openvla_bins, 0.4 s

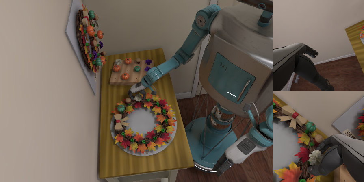R 10 42 1196, 10 61 79, -99 -1 14, 52, tips 15 13 124, 21 80 125, 4 80 125. L 314 233 653, 10 61 79, 83 -49 27, 96, tips 15 12 123, 21 -106 124, 4 -106 125. Base. Camera 1046, -10 -61 -79

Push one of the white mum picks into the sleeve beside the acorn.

128 127 127 128 128 128 150 128 128 128 128 128 128 128 129 128 128 128 128 128 128 128 255 128 128 128 128 128 128 128 128 128 128 128 128
